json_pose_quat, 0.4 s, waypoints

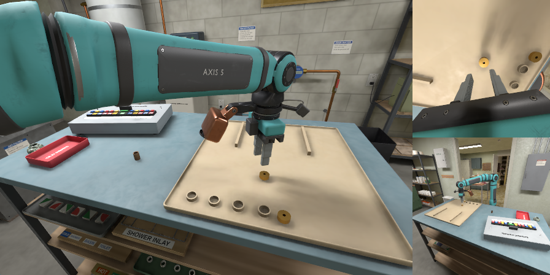R 608 -114 961, 0 1 -100, -66 -75 -1, 38. Base. Camera 191 -280 1268, 66 57 -49, 63 -78 -6
{"arm": {"position": [0.608, -0.114, 0.961], "rotation": [0.004, -0.935, 0.355, 0.002], "gripper": 0.038}, "base": [0.000, 0.000, 0.000]}

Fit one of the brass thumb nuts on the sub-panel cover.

{"arm": {"position": [0.609, -0.130, 0.959], "rotation": [0.001, -0.934, 0.356, 0.003]}, "base": [0.000, 0.001, 0.000]}
